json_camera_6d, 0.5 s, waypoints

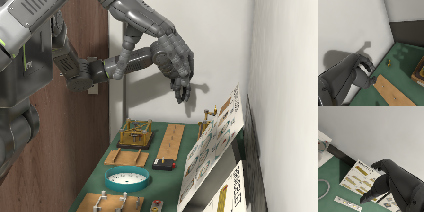R -12 -53 837, -2 96 28, 99 6 -13, 96, tips 15 -12 123, 21 106 124, 4 106 125, -13 107 122, -28 104 102. L 88 -27 1863, 8 96 26, -54 26 -80, 20, tips 15 -29 124, 24 -64 125, 6 -65 125, -10 -40 66, -21 -39 60. Base. Camera 621, 2 -96 -28
{"right": {"position": [-0.012, -0.053, 0.837], "rotation": [0.138, -0.279, 0.950, 0.990, 0.060, -0.126], "gripper": 0.096, "thumb": [0.015, -0.012, 0.123], "index": [0.021, 0.106, 0.124], "middle": [0.004, 0.106, 0.125], "ring": [-0.013, 0.107, 0.122], "little": [-0.028, 0.104, 0.102]}, "left": {"position": [0.088, -0.027, 1.863], "rotation": [0.836, 0.078, -0.543, -0.543, 0.255, -0.800], "gripper": 0.020, "thumb": [0.015, -0.029, 0.124], "index": [0.024, -0.064, 0.125], "middle": [0.006, -0.065, 0.125], "ring": [-0.010, -0.040, 0.066], "little": [-0.021, -0.039, 0.060]}, "base": [0.000, 0.000, 0.000]}

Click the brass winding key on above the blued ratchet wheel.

{"right": {"position": [-0.012, -0.053, 0.837], "rotation": [0.136, -0.276, 0.951, 0.990, 0.060, -0.124], "gripper": 0.096, "thumb": [0.015, -0.012, 0.123], "index": [0.021, 0.106, 0.124], "middle": [0.004, 0.106, 0.125], "ring": [-0.013, 0.107, 0.122], "little": [-0.028, 0.104, 0.102]}, "left": {"position": [0.158, 0.002, 1.877], "rotation": [0.995, -0.100, -0.013, 0.017, 0.290, -0.957], "gripper": 0.020, "thumb": [0.015, -0.029, 0.124], "index": [0.024, -0.064, 0.125], "middle": [0.006, -0.065, 0.125], "ring": [-0.010, -0.040, 0.067], "little": [-0.021, -0.039, 0.060]}, "base": [0.000, -0.001, 0.000]}
